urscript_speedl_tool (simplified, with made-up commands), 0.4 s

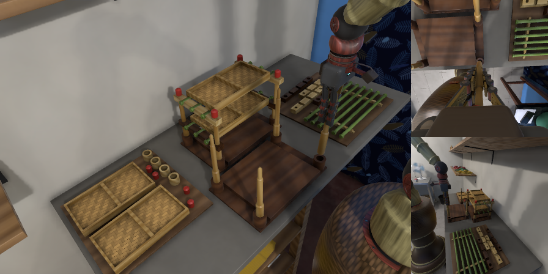R 305 583 702, -1 100 -1, 75 1 66, 13. Base. Camera 811, -7 67 74, 100 10 0

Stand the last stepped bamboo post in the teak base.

speedl(in_tool([0.000, 0.003, 0.021, 0.00, 0.00, 0.00]), a=5)
rq_move(254)
set_base([0.000, 0.000, 0.000])
